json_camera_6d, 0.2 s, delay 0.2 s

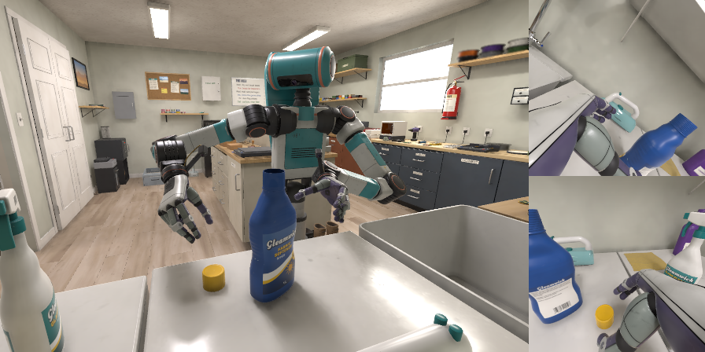R -145 116 566, 57 82 9, -17 23 -96, 68, tips 15 6 122, 24 89 123, 6 89 123, -9 32 78, -18 32 70. L 128 62 602, -72 33 -61, -68 -17 71, 93, tips 15 9 122, 21 -102 119, 4 -104 123, -13 -104 120, -28 -101 99. Camera 368, 0 -97 -24
{"right": {"position": [-0.145, 0.116, 0.566], "rotation": [0.806, -0.526, -0.274, -0.175, 0.230, -0.957], "gripper": 0.068, "thumb": [0.015, 0.006, 0.122], "index": [0.024, 0.089, 0.123], "middle": [0.006, 0.089, 0.123], "ring": [-0.009, 0.032, 0.078], "little": [-0.018, 0.032, 0.070]}, "left": {"position": [0.128, 0.062, 0.602], "rotation": [-0.128, -0.929, -0.347, -0.678, -0.173, 0.714], "gripper": 0.093, "thumb": [0.015, 0.009, 0.122], "index": [0.021, -0.102, 0.119], "middle": [0.004, -0.104, 0.123], "ring": [-0.013, -0.104, 0.120], "little": [-0.028, -0.101, 0.099]}}

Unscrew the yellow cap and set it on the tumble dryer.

{"done": true}
